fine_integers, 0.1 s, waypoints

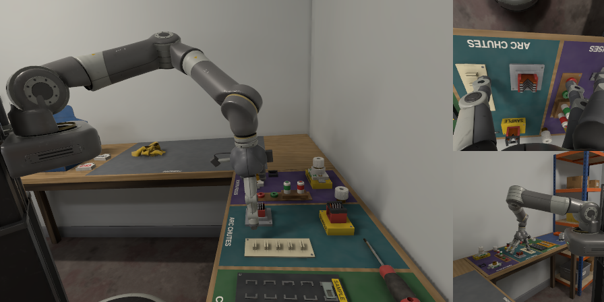R 483 -332 58, 9 2 -100, 68 73 8, 152, tips 0 -89 178, 30 123 158, 0 89 179, -30 119 162. Base. Camera 71 -812 414, 54 78 -30, 80 -59 -8
48263,-33207,5819,11182,28500,807,15230,0,-8939,17752,3034,12350,15764,0,8899,17901,-3034,11931,16173,0,0,0

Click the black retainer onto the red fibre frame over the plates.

48263,-33207,7319,11198,28479,885,13838,0,-8055,17575,3034,12442,15674,0,7838,17785,-3034,12431,15674,9,0,-2
